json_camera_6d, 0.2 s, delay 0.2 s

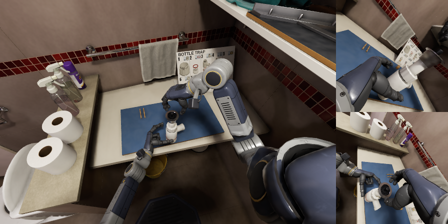R 28 -9 559, -1 61 79, -90 -35 27, 48, tips 15 16 124, 24 79 126, 6 79 125, -10 41 62, -22 40 56. L -11 107 699, 87 -29 40, 48 69 -54, 92, tips 15 7 124, 24 -100 125, 6 -99 126, -10 -40 62, -22 -40 56. Base. Head -14 52. Camera 1520, 0 -61 -79
{"right": {"position": [0.028, -0.009, 0.559], "rotation": [-0.442, 0.710, -0.549, -0.897, -0.353, 0.266], "gripper": 0.048, "thumb": [0.015, 0.016, 0.124], "index": [0.024, 0.079, 0.126], "middle": [0.006, 0.079, 0.125], "ring": [-0.010, 0.041, 0.062], "little": [-0.022, 0.040, 0.056]}, "left": {"position": [-0.011, 0.107, 0.699], "rotation": [0.121, -0.661, -0.740, 0.481, 0.691, -0.539], "gripper": 0.092, "thumb": [0.015, 0.007, 0.124], "index": [0.024, -0.100, 0.125], "middle": [0.006, -0.099, 0.126], "ring": [-0.010, -0.040, 0.062], "little": [-0.022, -0.040, 0.056]}, "base": [0.000, 0.000, 0.000], "head": [-0.246, 0.908]}

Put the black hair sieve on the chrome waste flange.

{"right": {"position": [0.079, 0.008, 0.530], "rotation": [-0.442, 0.708, -0.550, -0.897, -0.353, 0.267], "gripper": 0.050, "thumb": [0.015, 0.015, 0.124], "index": [0.023, 0.079, 0.125], "middle": [0.006, 0.079, 0.125], "ring": [-0.010, 0.041, 0.065], "little": [-0.022, 0.040, 0.058]}, "left": {"position": [-0.065, 0.126, 0.675], "rotation": [0.121, -0.662, -0.740, 0.481, 0.691, -0.540], "gripper": 0.092, "thumb": [0.015, 0.006, 0.124], "index": [0.024, -0.100, 0.125], "middle": [0.006, -0.100, 0.126], "ring": [-0.010, -0.041, 0.066], "little": [-0.022, -0.040, 0.058]}, "base": [0.000, 0.000, 0.000], "head": [-0.243, 0.908]}
